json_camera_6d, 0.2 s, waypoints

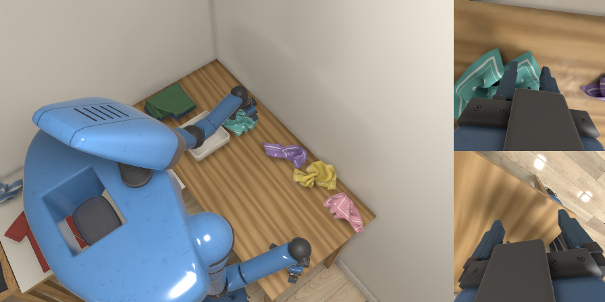R 255 443 1458, 6 52 85, -23 84 -50, 94. L 127 -177 1890, 33 34 88, 51 72 -46, 40. Base. Camera 2378, -5 -52 -85
{"right": {"position": [0.255, 0.443, 1.458], "rotation": [0.973, 0.164, -0.164, -0.225, 0.836, -0.501], "gripper": 0.094}, "left": {"position": [0.127, -0.177, 1.890], "rotation": [0.795, -0.604, -0.063, 0.513, 0.723, -0.464], "gripper": 0.040}, "base": [0.000, 0.000, 0.000]}

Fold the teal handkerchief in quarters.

{"right": {"position": [0.256, 0.444, 1.458], "rotation": [0.973, 0.166, -0.158, -0.224, 0.835, -0.503], "gripper": 0.094}, "left": {"position": [0.133, -0.174, 1.905], "rotation": [0.794, -0.604, -0.066, 0.510, 0.723, -0.466], "gripper": 0.040}, "base": [0.000, 0.000, -0.001]}
